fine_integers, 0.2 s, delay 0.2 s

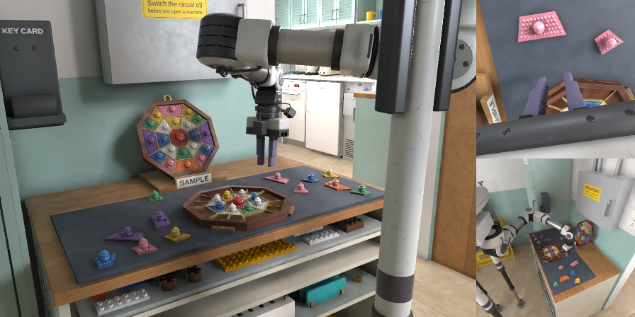R 704 121 83, -4 6 -100, -84 -54 0, 25. Base. Camera -309 513 365, 93 -29 -24, -30 -95 -3
70370,12117,8282,-27259,14865,1083,2537,0,0,0

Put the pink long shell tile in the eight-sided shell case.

74695,7102,7447,-28657,12770,28,2537,0,0,1
